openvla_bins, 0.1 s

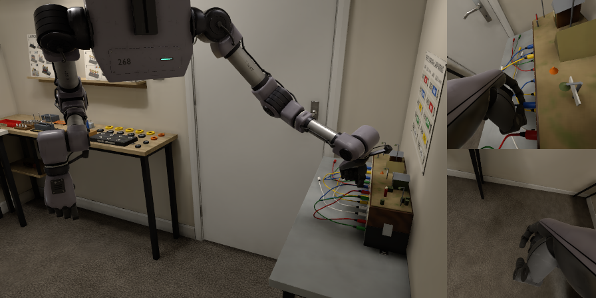R -464 189 972, -20 67 71, 37 73 -58, 10, tips 15 29 108, 22 64 110, 5 43 74, -11 40 66, -27 38 59. L 487 139 1152, 14 97 17, 3 17 -98, 0, tips 14 -38 108, 21 -53 111, 5 -45 63, -12 -43 56, -28 -40 51. Base. Camera 646, -3 -93 -35

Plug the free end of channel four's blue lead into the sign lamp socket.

128 128 128 128 128 128 28 128 128 128 128 128 128 128 128 128 128 128 128 128 128 128 128 128 128 128 128 128 0 128 128 128 128 129 127 128 128 128 128 128 128 128 128 128 128 128 128
